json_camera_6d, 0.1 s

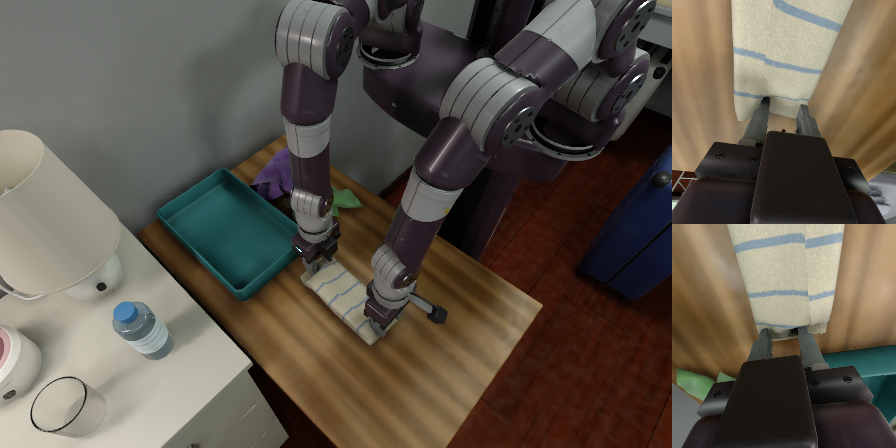R -38 85 904, 2 59 80, -68 60 -42, 39. L 103 197 819, 3 60 80, 68 -60 42, 40. Base. Camera 790, -2 -60 -80
{"right": {"position": [-0.038, 0.085, 0.904], "rotation": [0.732, 0.539, -0.417, -0.681, 0.598, -0.423], "gripper": 0.039}, "left": {"position": [0.103, 0.197, 0.819], "rotation": [-0.731, -0.533, 0.426, 0.682, -0.597, 0.423], "gripper": 0.040}, "base": [0.000, 0.000, 0.000]}

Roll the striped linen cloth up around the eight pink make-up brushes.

{"right": {"position": [-0.039, 0.083, 0.900], "rotation": [0.738, 0.534, -0.413, -0.674, 0.603, -0.426], "gripper": 0.039}, "left": {"position": [0.102, 0.195, 0.815], "rotation": [-0.731, -0.533, 0.426, 0.681, -0.598, 0.422], "gripper": 0.040}, "base": [0.000, 0.000, 0.000]}
